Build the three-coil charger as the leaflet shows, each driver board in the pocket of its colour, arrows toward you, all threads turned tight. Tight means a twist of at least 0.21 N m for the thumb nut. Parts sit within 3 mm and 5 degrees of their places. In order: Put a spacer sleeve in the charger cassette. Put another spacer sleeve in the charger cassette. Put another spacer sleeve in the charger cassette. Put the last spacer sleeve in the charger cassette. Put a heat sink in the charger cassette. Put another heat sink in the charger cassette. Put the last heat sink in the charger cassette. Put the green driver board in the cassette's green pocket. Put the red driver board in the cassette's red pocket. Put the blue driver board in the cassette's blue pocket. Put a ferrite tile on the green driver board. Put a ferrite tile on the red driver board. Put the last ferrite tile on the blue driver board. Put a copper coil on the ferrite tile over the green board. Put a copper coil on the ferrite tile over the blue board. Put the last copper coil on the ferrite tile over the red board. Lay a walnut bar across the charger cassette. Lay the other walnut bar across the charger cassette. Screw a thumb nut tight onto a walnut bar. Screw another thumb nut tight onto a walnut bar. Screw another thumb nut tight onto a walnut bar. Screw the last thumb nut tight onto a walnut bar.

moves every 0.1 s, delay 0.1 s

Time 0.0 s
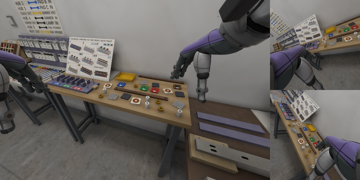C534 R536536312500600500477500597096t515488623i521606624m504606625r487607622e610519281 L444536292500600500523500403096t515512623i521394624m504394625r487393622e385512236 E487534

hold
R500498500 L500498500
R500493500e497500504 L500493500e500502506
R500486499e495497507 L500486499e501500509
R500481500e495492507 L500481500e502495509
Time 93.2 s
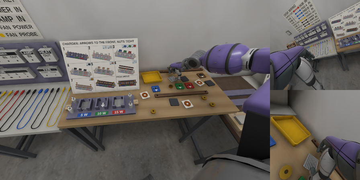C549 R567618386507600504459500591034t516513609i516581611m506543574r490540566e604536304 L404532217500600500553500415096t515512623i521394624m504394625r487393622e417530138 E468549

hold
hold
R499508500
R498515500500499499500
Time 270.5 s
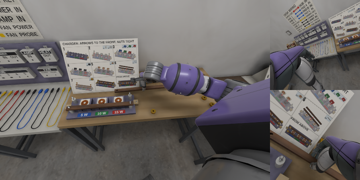C549 R507612355501600499490501599017t515531624i524562625m507563625r490542556e582572308 L404532218500600500553500415096t515512623i521394624m504394625r487393622e417530138 E468549

R451490496e452517513
R450490495e450513512
R452491493e451509510
R453491491e453506507
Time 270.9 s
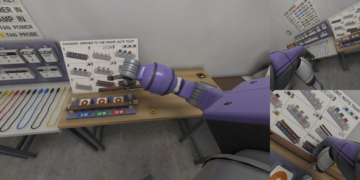C549 R486607352501600499490501600017t515531624i524562625m507563625r490542556e560578313 L404532217500600500553500415096t515512623i521394624m504394625r487393622e417530138 E468549

R452490487e452504505
R455490484e455501502
R456491479e456501498
R460492475e459500496
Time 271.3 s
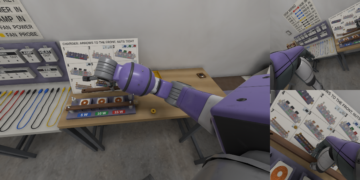C549 R465603345501600500490500600017t515531624i524562625m507563625r490542556e539579314 L404532218500600500553500415096t515512623i521394624m504394625r487393622e417530138 E468549

R469497478t504525491i497487496r500501499e469501495
R477500484e478501495
R488502491500500501500
hold
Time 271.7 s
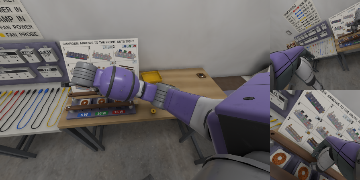C549 R455602338500600500490500600017t516531624i523562626m507562625r490543555e529579312 L404532217500600500553500415096t515512623i521394624m504394625r487393622e417530138 E468549

R500500500
hold
hold
R500501501501499501500
R501503501501499502500
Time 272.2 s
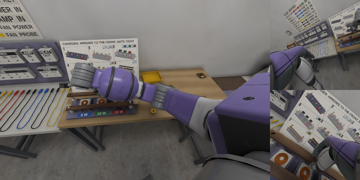C549 R455602338499600500489500599017t516531624i523562626m507562625r490543555e529579312 L404532217500600500553500415096t515512623i521394624m504394625r487393622e417530138 E468549

R501504500
R500504500
R500503500500499500500
R500503500
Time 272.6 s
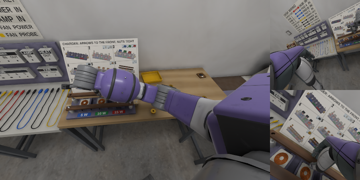C549 R455604338498600501489499599017t516531624i523562626m507562625r490543555e531580311 L404532217500600500553500415096t515512623i521394624m504394625r487393622e417530138 E468549

R500504500
R500505500
R500506500
R500506500
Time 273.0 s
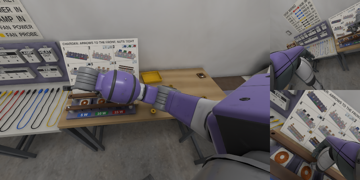C549 R455606338498600501488499599017t516531624i523562626m507562625r490543555e531581310 L404532217500600500553500415096t515512623i521394624m504394625r487393622e417530138 E468549

R500505500
R500505500
R500506500
R500506500
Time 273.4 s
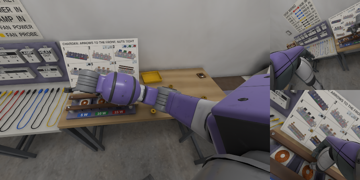C549 R455609338498600501488499599017t516531624i523562626m507562625r490543555e532582310 L404532217500600500553500415096t515512623i521394624m504394625r487393622e417530138 E468549

R500506500
R500505500
hold
Rt502525490i499487495
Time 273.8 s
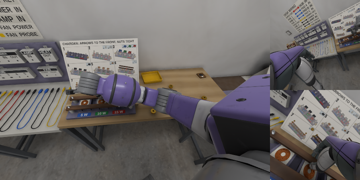C549 R455611338498600501488499599016t516531624i524562626m507562625r490543555e532582309 L404532217500600500553500415096t515512623i521394624m504394625r487393622e417530138 E468549

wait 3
Rt501519494i498490497m499492497
Rt500507498i499497499m499497499
R500499500t500499500i500501500m500501500
Rt500499500i500501500
Rt500499500i500502500m501502500
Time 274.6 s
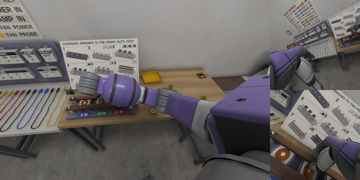C549 R455611338498600501488499599021t516529624i524565626m507564625r490543555e532582309 L404532217500600500553500415096t515512623i521394624m504394625r487393622e417530138 E468549

Rt500498500i500502500m500502500
Rt500495500i500505500m500505500r500499502
Rt500494500i500506500m499506500r500499505
Rr500497506
Rt500498500r500498506
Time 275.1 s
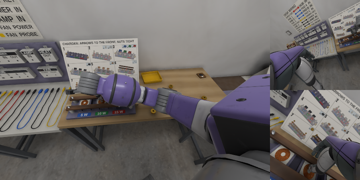C549 R455610338498600501488499599033t515523624i524571626m507570625r490541560e532582309 L404532217500600500553500415096t515512623i521394624m504394625r487393622e417530138 E468549

R500497500t500498500i500502500m500502500r500499505
R501488500m500502500r500500504
R507481498
R524482494
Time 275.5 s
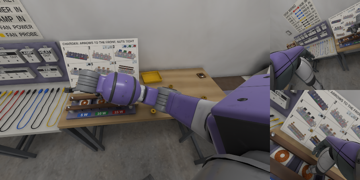C549 R456606338498600501488499599036t515521624i524572626m506573625r490540565e532581310 L404532217500600500553500415096t515512623i521394624m504394625r487393622e417530138 E468549

R540487491e534500504
R547494489500499500500e544501502
R547501488500496500500e549501498
R545504489499490499500
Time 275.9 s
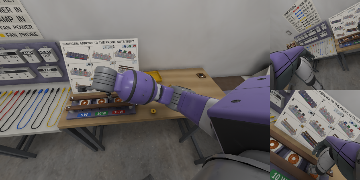C549 R475603333497600501486498599037t515521624i524572626m506573625r490540566e551582311 L404532217500600500553500415096t515512623i521394624m504394625r487393622e417530138 E468549

R542504490499485499500
R542505490500484499500
R542505490500483499500
R542505490500483499500
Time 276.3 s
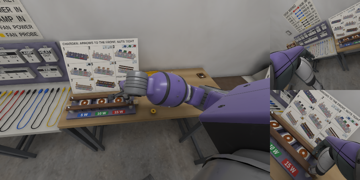C549 R494605329499600501462499593037t515521624i524572626m506573625r490540566e578575307 L404532217500600500553500415096t515512623i521394624m504394625r487393622e417530138 E468549

R541505490500483500500
R541506490499483500500
R541507490499483499500
R540510491500483499500
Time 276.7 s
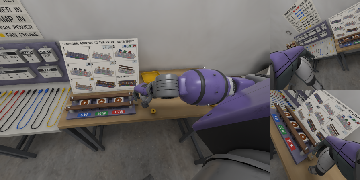C549 R512607324500600500440499580037t515521624i524572626m506573625r490540566e603551301 L404532217500600500553500415096t515512623i521394624m504394625r487393622e417530138 E468549

R537514491500483500500
R528518493499485500500
R520519495499488500500
R510512498500493500500
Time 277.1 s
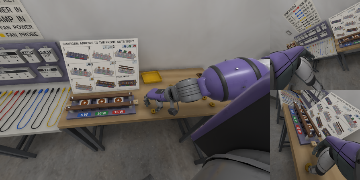C549 R525615321500600500423500564037t515521624i524572626m506573625r490540566e608527299 L404532217500600500553500415096t515512623i521394624m504394625r487393622e417530138 E468549

R503504500500498500500
hold
hold
hold
R499505500
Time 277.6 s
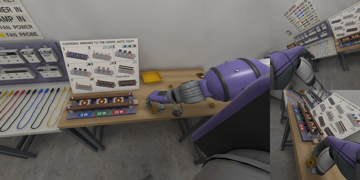C549 R526616321500600500422500563037t515521624i524572626m506573625r490540566e608527299 L404532217500600500553500415096t515512623i521394624m504394625r487393622e417530138 E468549

R499511500
R499513500
R500512501t500503500i499496500m500497500
R500508500t500505500i499494500m500495500
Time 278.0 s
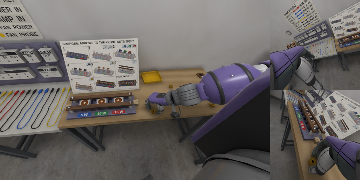C549 R525621321500600500422500563035t515522624i524572626m506572625r490540566e608532299 L404532217500600500553500415096t515512623i521394624m504394625r487393622e417530138 E468549

R500505500t500505500i500494500m500495500
R500503500t500505500i500494500m500495500
Rt499504500i500494500m500495500
Rt499504500i500494500m500495500
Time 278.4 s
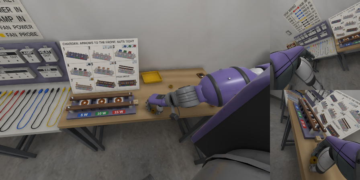C549 R525622321500600500422500563023t515527625i524564626m506566626r490540566e608534299 L404532217500600500553500415096t515512623i521394624m504394625r487393622e417530138 E468549

Rt500499500i500499500m500497500
Rt501507498i499497498m500498498
Rt502514496i499494498m500495498r500500497
Rt502519494i499492497m499493497
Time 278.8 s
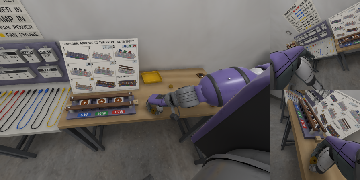C549 R525622321500600500422500563020t515528624i524562625m506564625r490540565e608534299 L404532217500600500553500415096t515512623i521394624m504394625r487393622e417530138 E468549

Rt502517495r500500497
R500498500i498491497m500492496r500500497
R498488500500499500500
R493478498500498500500m500492497r500500497
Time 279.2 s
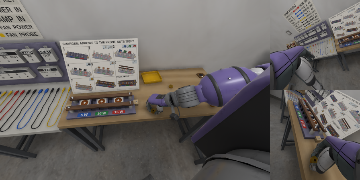C549 R525620321500600500422500562019t516529624i523562625m507564625r490540561e608532299 L404532217500600500553500415096t515512623i521394624m504394625r487393622e417530138 E468549

R478475493500497500500
R464477489500496500500r500501497
R455485487500495500500e485562505
R452492487500494500500
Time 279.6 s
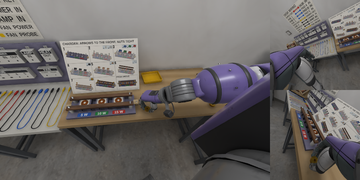C549 R511611317500600500418500558019t516529624i523562625m506564625r490541557e605546300 L404532217500600500553500415096t515512623i521394624m504394625r487393622e417530138 E468549

R448494489500494500500t501516495r500501499
R448494492500495500500
R448495496500495500500
R448495499500494500500r500501499
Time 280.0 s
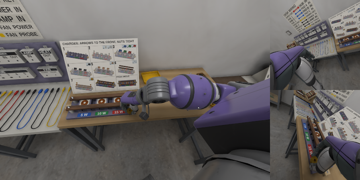C549 R488608313500600500414500550019t515529624i523562625m506564625r490542557e584573305 L404532217500600500553500415096t515512623i521394624m504394625r487393622e417530138 E468549

R448495501500494500500
R448495502500495501500
R449495503500495501500
R448495505500495501500e448502510
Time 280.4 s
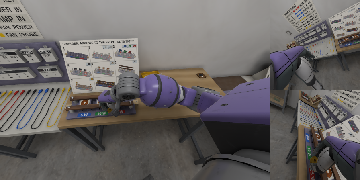C549 R466606314500600499410500543019t515529624i523562625m506564625r490543556e559581310 L404532217500600500553500415096t515512623i521394624m504394625r487393622e417530138 E468549

R448495506500495501500
R449495506501495501500
R449495506501495500500
R450495506500495500500
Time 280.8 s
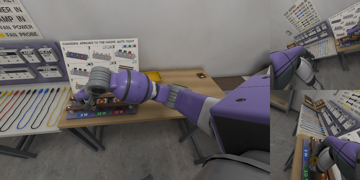C549 R443604317501600500406501535019t515529624i523562625m506564625r490543556e536579313 L404532217500600500553500415096t515512623i521394624m504394625r487393622e417530138 E468549

R449495506500495501500
R451496506500495501500
R460499505500496501500
R471503504500498501500
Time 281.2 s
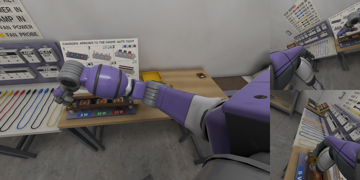C549 R422603319501600499404501528019t515529624i523562625m506564625r490543556e517574311 L404532217500600500553500415096t515512623i521394624m504394625r487393622e417530138 E468549

R485503503
hold
R500500501501500501500
hold
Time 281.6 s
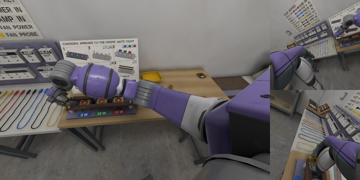C549 R418603319500600500404500527019t515529624i523562625m506564625r490543556e513573310 L404532217500600500553500415096t515512623i521394624m504394625r487393622e417530138 E468549

R500501500
R501503499500500501500
R501504498t500516495
R501504499
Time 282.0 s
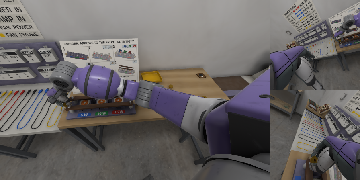C549 R418604319499600500404499527019t515529624i523562625m506564625r490543556e514574310 L404532217500600500553500415096t515512623i521394624m504394625r487393622e417530138 E468549

R500504500
R500504500
R500504500
R500504500
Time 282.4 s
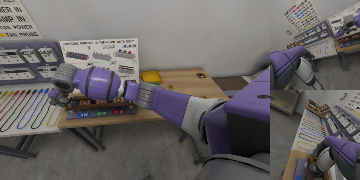C549 R418606319499600500404499527019t514529624i523562625m506564625r490543556e514574309 L404532217500600500553500415096t515512623i521394624m504394625r487393622e417530138 E468549

R500503500
hold
R500501501
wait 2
Rt501513497i500494499m500494498
R500501502t500504499i500498499m500498499
R500502502t500499500i500501500m500501500
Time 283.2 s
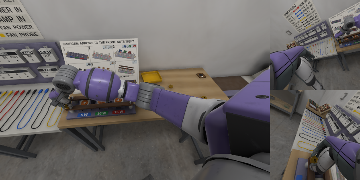C549 R418607319499600500404499527019t515529624i524562625m506564625r490543556e514575309 L404532218500600500553500415096t515512623i521394624m504394625r487393622e417530138 E468549

R500502500500500499500t500499500i499502500
R498502491t499499500i499502500m500502500
R496501481t500498500i500502500m500503500
R504500480i500503500m500503500
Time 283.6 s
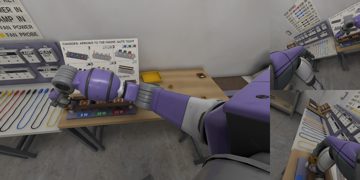C549 R417608317500600500404500527024t515527624i523564625m506567625r490543556e513575308 L404532217500600500553500415096t515512623i521394624m504394625r487393622e417530138 E468549

R513500488i500503500r500500501
R511501508t500499500i500503500r500499505
R505500525
R509501535r500499504
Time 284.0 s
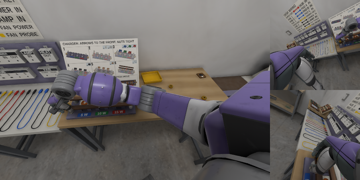C549 R420607314499600500403499526031t515525624i523568625m508574626r490542559e517576309 L404532217500600500553500415096t515512623i521394624m504394625r487393622e417530139 E468549

R512501533m498492498
R494501523m499494498
R472500508i499491499m500499500
R475499491i500498499r500499502e479491495
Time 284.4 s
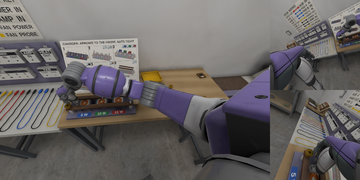C549 R418608325500600500404500527029t515525624i524569625m506568625r490541561e512572310 L404532217500600500553500415096t515512623i521394624m504394625r487393622e417530138 E468549

R491500480r500499503
R494500478i500502500r500499503
R491500476t508502501
R505499475t512506501
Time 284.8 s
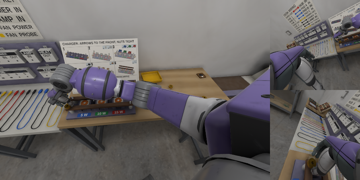C549 R414608319501600500404500527037t506517624i524569625m506569625r490540564e509573308 L404532217500600500553500415096t515512623i521394624m504394625r487393622e417530138 E468549

R522499480t511511499
R522501502t502504499
R511500523t498500500r500500501
R510501534
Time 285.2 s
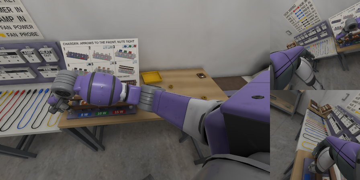C549 R420607314499600500404499526031t518526624i524569625m508575627r490540565e517576310 L404532218500600500553500415096t515512623i521394624m504394625r487393622e417530139 E468549

R511502533t498499500m498491498
R494502523i499494499m499493498
R472500508i499491499m500499500
R475499491i500497500m500501500
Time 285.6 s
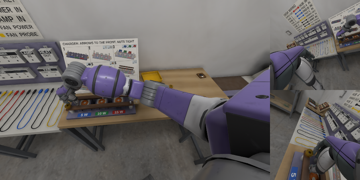C549 R419608325500600500404500527029t515525624i524570625m506568625r490540566e512572310 L404532217500600500553500415096t515512623i521394624m504394625r487393622e417530138 E468549

R491500481i500500501
R494500478i500501500
R490499476t507502501
R504499474t510507500
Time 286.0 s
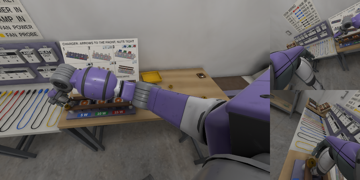C549 R414608319501600500404500527038t507516624i524569625m506569625r490540566e509573307 L404532217500600500553500415096t515512623i521394624m504394625r487393622e417530138 E468549

R523500481t509511499e524512505
R523501502t502504499
R511500523t498500500
R510500534
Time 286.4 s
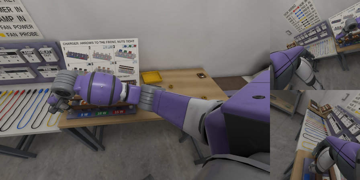C549 R420607314499600500404499526031t517526624i524569625m508575626r490540566e517575310 L404532217500600500553500415096t515512623i521394624m504394625r487393622e417530139 E468549

R512502532m498491498
R494502523m499493498
R472500509i498491499m500499500
R476499492i499497500
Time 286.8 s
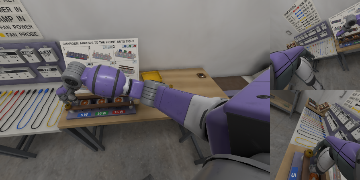C549 R419608325500600500404500527029t515525624i524570625m506568625r490540566e513572310 L404531217500600500553500415096t515512623i521394624m504394625r487393622e417530138 E468549

R490500481i500499500
R494500478i500501500m500501500
R491500476t508501500
R505500474t511506500
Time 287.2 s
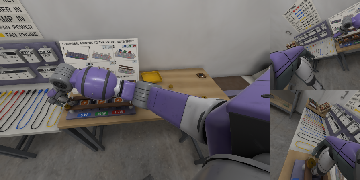C549 R414608319501600500404500527037t506517624i523569625m506569625r490540566e510573308 L404531217500600500553500415096t515512623i521394624m504394625r487393622e417530138 E468549

R522499480t510511499
R522500502t502504500
R511500523t499500500
R510501533t497499500
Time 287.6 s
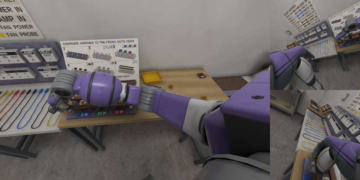C549 R420607315499600500404499526032t517525624i523569625m507575626r490540566e517576310 L404532217500600500553500415096t515512623i521394624m504394625r487393622e417530139 E468549

R512501532t498499500m499491498
R494501523m500493498e492489504
R472500509i499491499m500499500e472485496
R476499492i500497500
